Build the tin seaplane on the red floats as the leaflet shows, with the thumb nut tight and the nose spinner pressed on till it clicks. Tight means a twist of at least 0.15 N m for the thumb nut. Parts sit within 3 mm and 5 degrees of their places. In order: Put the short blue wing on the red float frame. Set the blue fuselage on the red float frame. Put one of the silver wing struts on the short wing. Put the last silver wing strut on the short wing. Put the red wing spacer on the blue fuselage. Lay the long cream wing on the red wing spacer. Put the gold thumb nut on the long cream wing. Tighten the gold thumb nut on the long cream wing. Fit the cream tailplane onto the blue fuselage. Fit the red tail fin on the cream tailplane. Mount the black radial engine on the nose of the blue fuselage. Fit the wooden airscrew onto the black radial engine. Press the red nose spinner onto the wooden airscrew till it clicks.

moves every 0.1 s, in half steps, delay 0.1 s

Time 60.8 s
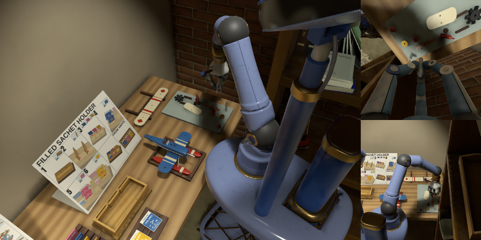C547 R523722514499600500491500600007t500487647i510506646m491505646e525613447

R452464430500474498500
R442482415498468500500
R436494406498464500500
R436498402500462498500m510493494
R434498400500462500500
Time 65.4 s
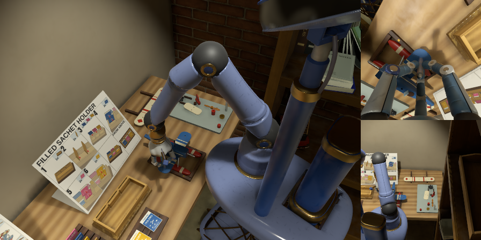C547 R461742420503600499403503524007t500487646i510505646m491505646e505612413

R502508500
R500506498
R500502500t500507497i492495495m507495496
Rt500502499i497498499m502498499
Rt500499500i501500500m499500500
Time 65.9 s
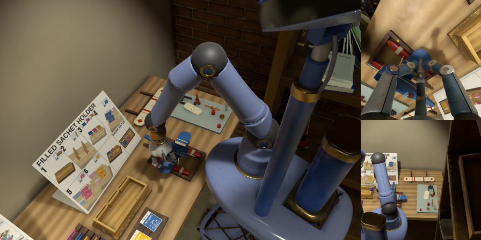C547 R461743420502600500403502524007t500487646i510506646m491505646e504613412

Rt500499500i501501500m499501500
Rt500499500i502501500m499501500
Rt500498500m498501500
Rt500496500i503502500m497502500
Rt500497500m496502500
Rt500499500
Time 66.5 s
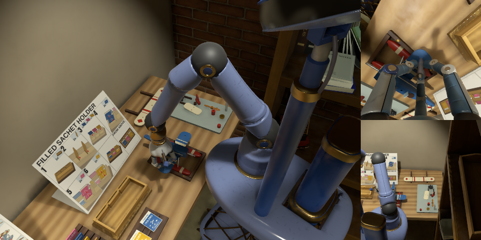C547 R461743420502600500403502524014t500483647i513507647m488507647e504613412

Ri502501500m498501500
hold
Rm499501500
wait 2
R500482500
R500460502
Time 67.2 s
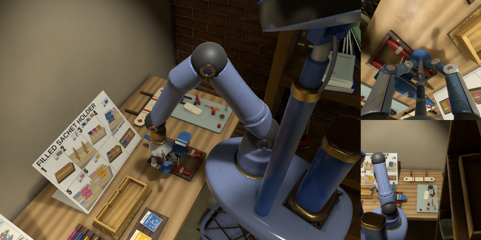C547 R461742420502600500403502524020t500482647i516509647m485509647e504613412

R505440507500502502500
R510428515500506500500t500497500i502501500m498501500
R520430529500512500500m497502500
R531442546502518500500i502501500
R544462567502526500500
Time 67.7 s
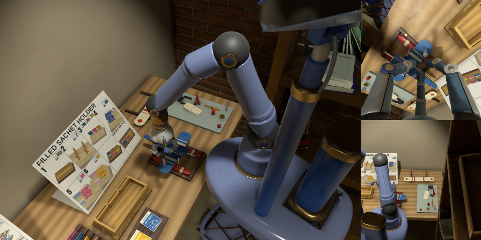C547 R465724427501600501405501533025t500480647i517510647m482510647e521604412

R554482581500532500500i501501500
R559494593500538500500
R564498594500540500500
R566500594500538498500
R568500594502538498500
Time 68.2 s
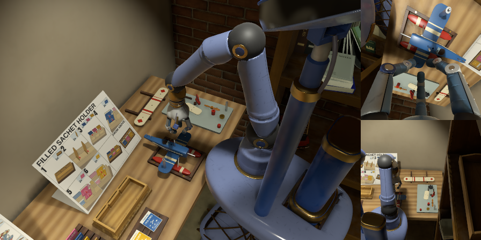C547 R480721449500600499420500560026t500479647i518511647m482511647e528602416

R568500596502538500500
R572500593502538500500
R573500591502538500500
R575500589502536500500
R579500586502534498500
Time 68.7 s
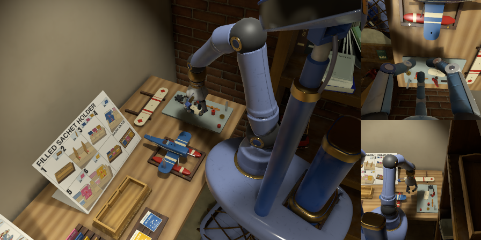C547 R502721477499600499450500586026t500479647i518511647m482511647e530603425

R580500584502534498500
R582500583502534500500
R582500581502534500500
R582502579502534498500
R579506578502532498500
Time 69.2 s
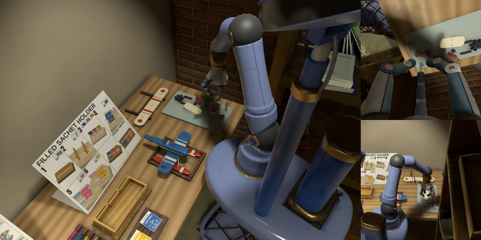C547 R525721500500600500480500598026t500479647i518511647m482511647e530607438

R565524564502526500500e490530558
R549548548502520500500
R526570527502512498500
R509580509
R502568500
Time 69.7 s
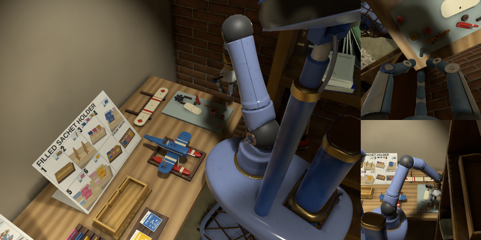C547 R537734512500600499497501600026t500479647i518511647m482511647e528615451

R500544498
R498522498
hold
hold
hold
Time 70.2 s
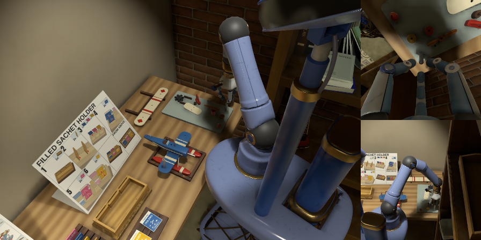C547 R537742511501600500496500600026t500479647i518511647m482511647e527620457

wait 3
R502512500500500502500
R502526502
R502534502498500502500
R500536502
R500532500
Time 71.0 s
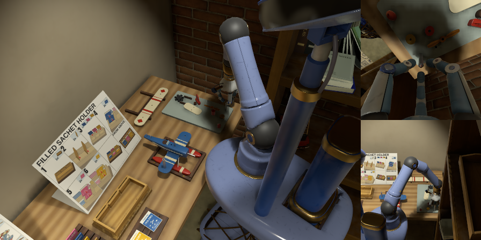C547 R537747512499600499496500600026t500479647i518511647m482511647e527622461

R500526498
R500514500
R500504500
hold
hold
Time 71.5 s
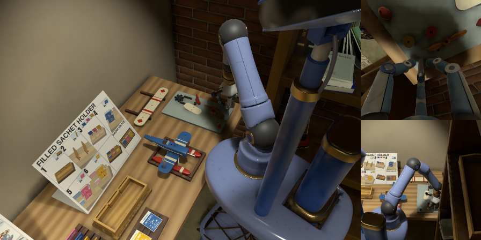C547 R537753512499600499496500600026t500479647i518511647m482511647e527625464

Rt500503500i497498500m502498500
Rt500506500i495497500m504497500
Rm504497500
Rt500506500i495497500m505498500
Rt500506500i495497500m505498500
Rt500506500i495497500m505497500
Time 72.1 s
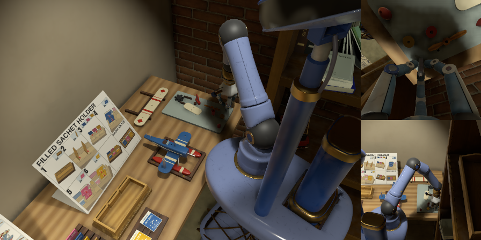C547 R537753512499600500496500600015t500486647i513508647m486508647e527625464

Rt500506500i495497500m505497500
Rt500503498i496498497m503498498
Rt500506496i492495494m508495495
Rt500509494i488493492m512493492
hold
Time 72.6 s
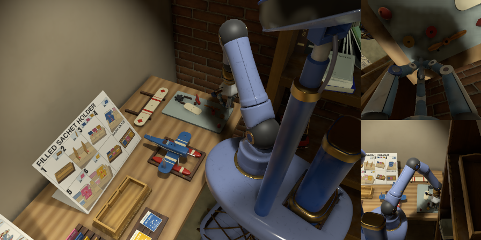C547 R537753512499600500496500600008t500490647i510506647m489507647e527625464

hold
R500482500t500508496
R495464497
R474462475500490500500
R449468453500478500500
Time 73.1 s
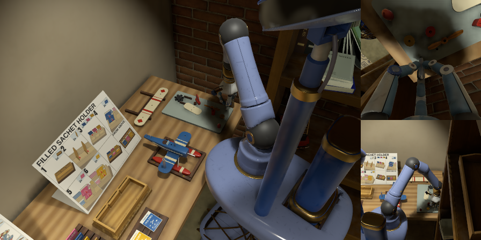C547 R536749511499600500496500600007t500490646i510506647m489507646e527623461

R430474435500470498500
R421478424500466498500
R416480421500464500500
R416482421498464500500
R417482423498466498500
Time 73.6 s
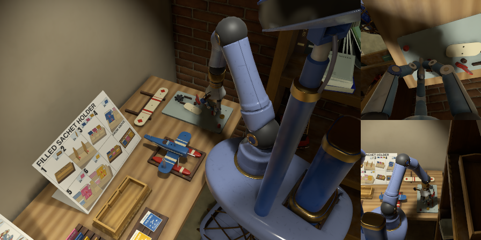C547 R517742493500600501468499595007t500490646i510506647m489507646e522613445

R414482421498466498500
R416482421498464498500
R419482422498464500500
R423482428498468500500
R433486437498472500500
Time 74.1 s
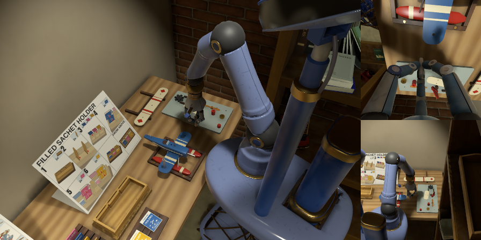C547 R494737471501600500438501579007t500490646i510506647m489507646e518608430

R456502460498482500500
R481516482498492500500
R495514497
R500504500
hold
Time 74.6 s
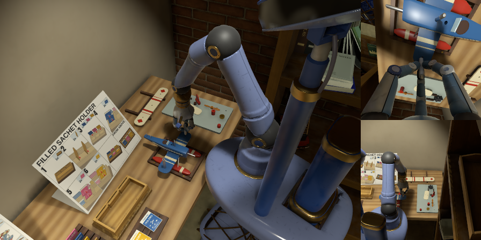C547 R484738461502600499427502569007t500490646i510506647m489507646e515609426

hold
hold
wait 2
R498504502504500501500
R498510502509500505500
R500510500509500505500
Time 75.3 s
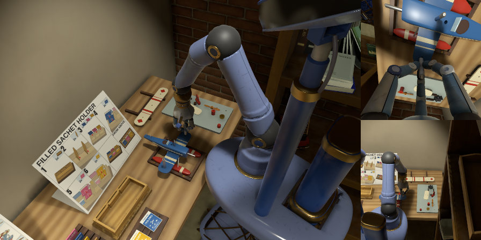C547 R483738462500600501427499569007t500490646i510506647m489507646e514609426

R500506500506500503500
R498504502
R500506500
R500506500
R500506500
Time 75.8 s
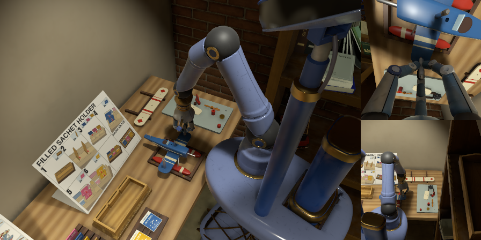C547 R483740462499600505428495569007t500490646i510506647m489507646e513610426

R500506500
R500506500
hold
hold
hold
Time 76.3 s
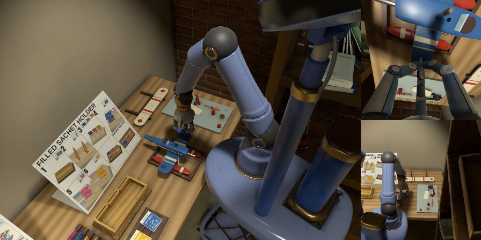C547 R483742462499600505428495569007t500490646i510506647m489507646e513610427

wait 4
R502504500500498500500
R502508500
hold
Rt500506497i491496495m509496495
Rt500502499i497499499m503498499
Rt500499500i501500500m499500500
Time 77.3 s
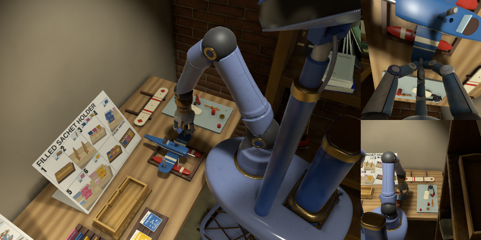C547 R483743462499600505427495568007t500490646i510506647m489507646e512611427

Rt500499500i501500500m499500500
Rt500498500i502501500m499501500
Rt500498500i502501500m498501500
Rt500494500i504503500m496502500
Ri503502500m497502500
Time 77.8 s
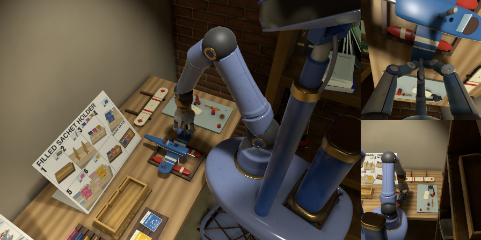C547 R483743462499600505427495568012t500487647i513507647m487508647e512611427

Rm499501500
hold
hold
R500500500
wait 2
R500484500
R500464502
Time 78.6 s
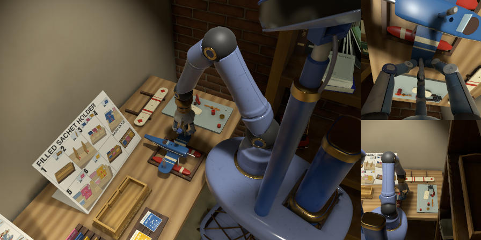C547 R483742462499600505427495568020t500482647i516509647m485509647e512611427

R503442504500502500500
R507430509500506500500t500498500i502501500m498501500
R524438527498518500500t500493500i506504500m493503500
R539454547498532500500t500493500m494503500
R552476568496544501500
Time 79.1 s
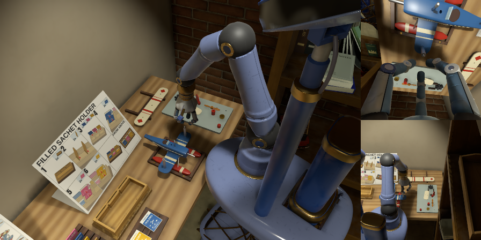C547 R487727466498600505434495575028t500478647i519511647m481511647e523604422

R564494580496552501500i502501500e494508527
R569500587498556498500
R570500585498558498500
R570500585498558498500
R568502583498556498500
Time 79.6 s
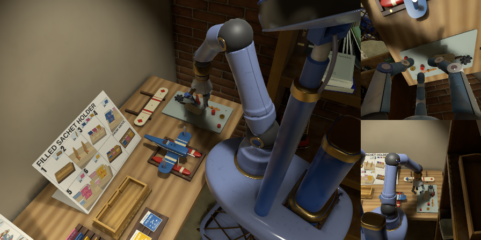C547 R505725489499600501480499598034t500475647i522513647m479512647e523606430

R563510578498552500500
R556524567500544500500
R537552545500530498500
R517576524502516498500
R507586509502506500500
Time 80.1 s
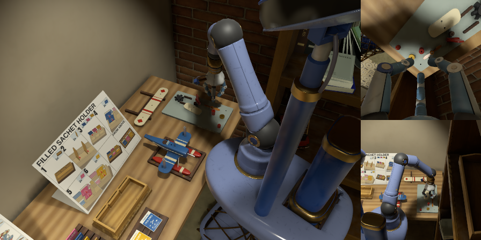C547 R519733507500600499520501598034t500475647i522513647m479512647e519615446

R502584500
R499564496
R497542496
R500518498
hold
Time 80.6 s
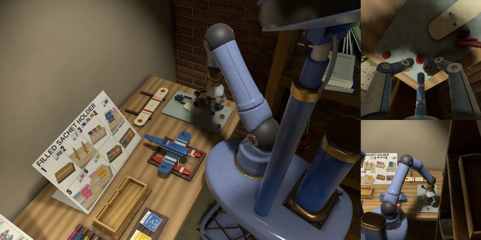C547 R520751507500600499522501598034t500475647i522513647m479512647e516624457

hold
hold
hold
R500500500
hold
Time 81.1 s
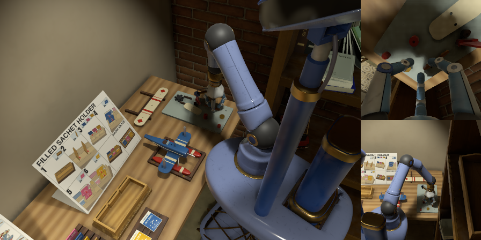C547 R520751507500600500522500598034t500475647i522513647m479512647e516624457

hold
hold
R491498493500490500500
R480494487500478500500
R467488478500464500500
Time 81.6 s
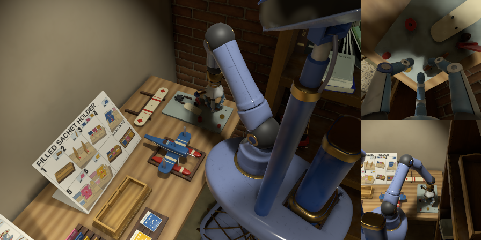C547 R518750506500600500514500599034t500475647i522513647m479512647e516624456

R458484472500450500500
R455486470500448500500
R460490473500454500500
R475506483498470500500
R491520493
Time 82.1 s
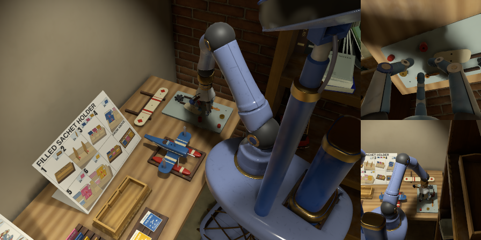C547 R508748499501600500472500596034t500475647i522513647m479512647e515620451

R498516500
R500504500500500502500
hold
hold
hold
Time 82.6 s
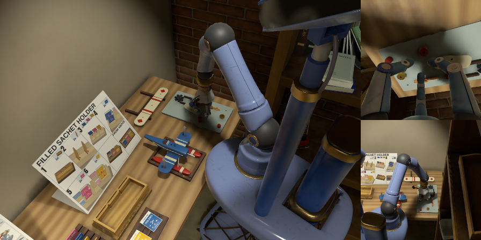C547 R507750499500600500471500596034t500475647i522513647m479512647e515621452

hold
hold
R491494495500502500500
R482490488500504498500
R476490485500504498500
R476494485500504500500
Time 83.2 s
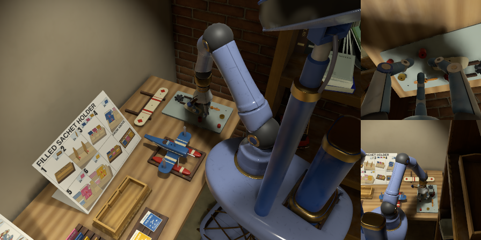C547 R505749497500600500473500596034t500475647i522513647m479512647e514621450

R484504490
R494514497500502500500
R498512500
hold
hold
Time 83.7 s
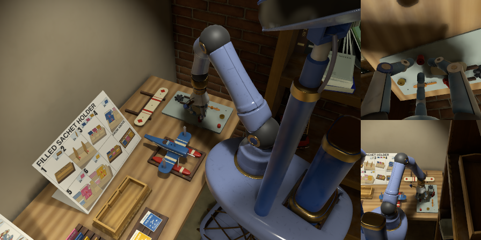C547 R502751495500600500475500597034t500475647i522513647m479512647e511622449

hold
hold
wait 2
R502514500
R502530500
R500534500
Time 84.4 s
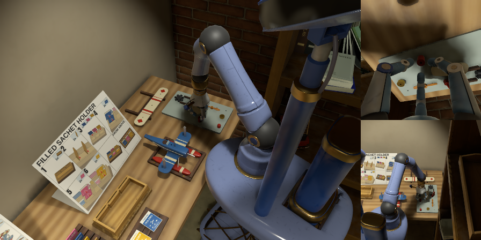C547 R502754495500600500475500597034t500475647i522513647m479512647e510623451

R500530500502502502500
R500516498
R500504498500500500500
hold
hold
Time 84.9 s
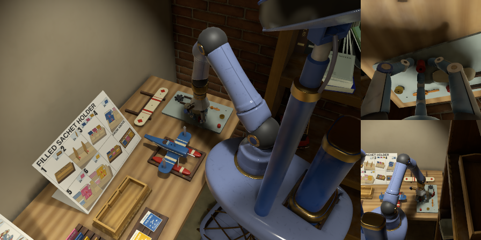C547 R502758495500600500476500597034t500475647i522513647m479512647e510626454

Rt500505500i495497500m505497500
hold
Rt500505500i495497500m505497500
Rt500505500i495497500m505497500
Rt500505500i495497500m505497500
Rt500505500i495497500m505497500
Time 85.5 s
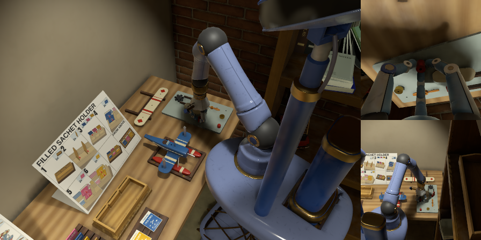C547 R502758495500600500476500597021t500481647i516510647m484509647e510626454

Rt500501500m506497500
Rt500503498i495497497m505497497
Rt500507496i491495494m509495494
Rt500510495i488493493m511493493
Ri489493494m510494494
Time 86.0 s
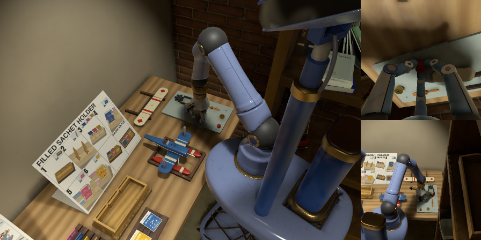C547 R502758495500600500476500597014t500483647i513508647m488507647e510626454

Ri490493494
hold
Rm509493494
hold
R502490500
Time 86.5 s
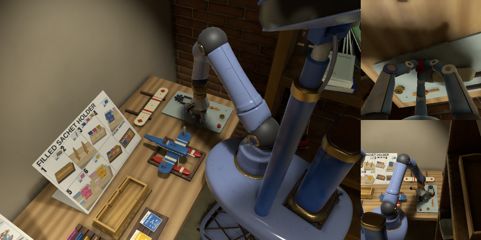C547 R502758495500600500476500597014t500484646i512508646m488507646e510626454

R502474500
R500452498e504474467
R495432497500498500500
R490422487500492500500
R486422474500488500500i491492495m509493495
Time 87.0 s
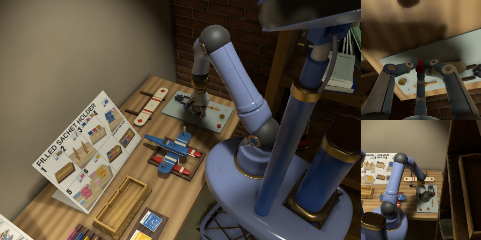C547 R501746494500600501474499597014t500484646i512508646m488507646e513617444

R478430459500484498500
R468442446500476498500
R460456431498470498500
R454468418498464498500
R447478410500460498500
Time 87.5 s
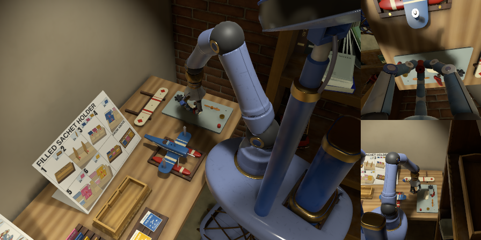C547 R494730482500600501457499590014t500484646i513507646m488507646e518608430

R446482404500460498500
R446482404498458500500
R444482405498458500500
R449484410498462498500
R454486418498464500500
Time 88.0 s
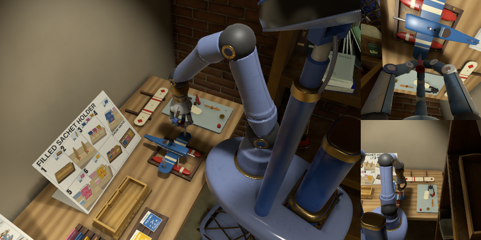C547 R479725455500600502425499566014t500484646i513507646m488507646e523604418

R465496438498472500500
R483512468498486500500
R493516491m508492495
R498508498
hold
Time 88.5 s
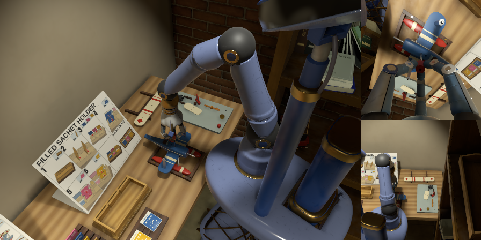C547 R472725442501600501413500550014t500484646i513507646m488507646e521604414

hold
hold
hold
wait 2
R500504500498500498500
R500506498494500497500i492492495
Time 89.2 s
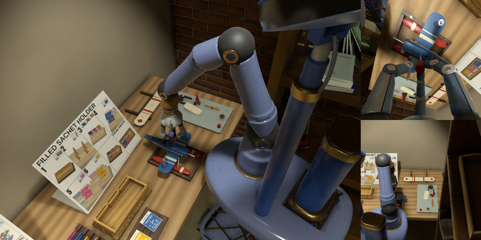C547 R472725441500600501413500550014t500483646i513507646m488506646e521604414

R500506498
R500504500496500499500
R500504500
R500506500
R500506500
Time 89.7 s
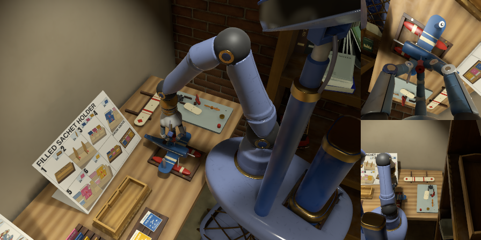C547 R472727441502600497413504550014t500483647i513507646m488506646e519605416

R500506500t500510495m507493496
R500506500
R500504500
R500502500
hold
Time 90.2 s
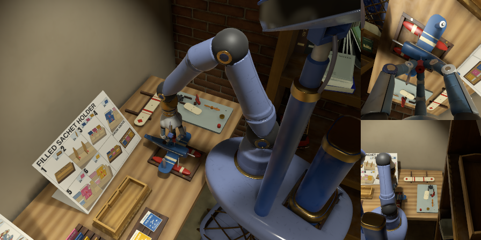C547 R471729441502600497413504550014t500483646i513507646m488506646e518606416

hold
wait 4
R502510500502504502500
R502518500504506501500
R500524500
R500528500
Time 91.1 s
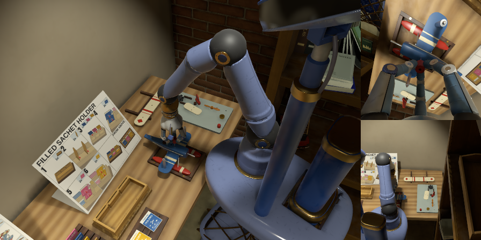C547 R472731441502600498415502552014t500483646i513507646m488506646e517606416

R502530500
R502524500
R500518500
R500512500
R500506500
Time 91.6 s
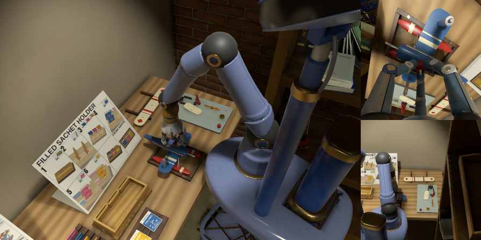C547 R472738441502600499415502552014t500483646i513507646m488506646e511609418

Rt500508497i495494497m505494497
Rt500503499i498498499m502498499
Rt500499500i501500500m499500500
Rt500499500i501501500m499501500
Rt500498500i502501500m498501500
Rt500498500i502501500m498501500
Rt500495500i506503500m494503500
Rt500494500i507504500m493504500
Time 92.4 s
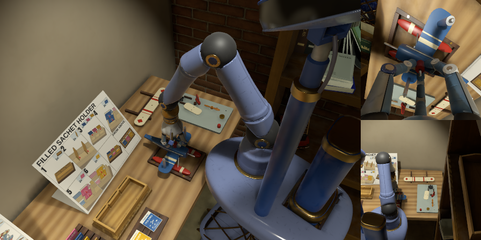C547 R472739441502600499415502552020t500480647i515509647m485508647e511609418

Rt500496500m494504500
hold
hold
hold
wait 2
R500482500
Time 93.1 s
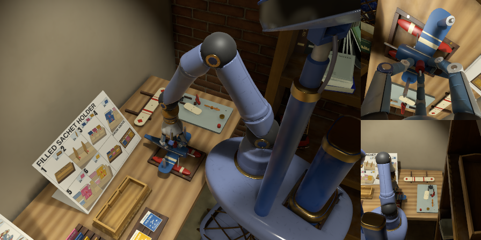C547 R472739441502600499415502552034t500475647i522512647m478512647e511609418

R500462502500502500500
R497444508500504500500
R493434521500508500500t500498500i502501500m498501500
R484442545500516500500t500492500i507504500m493504500
R475458568502522500500t500487500i511507500m489507500
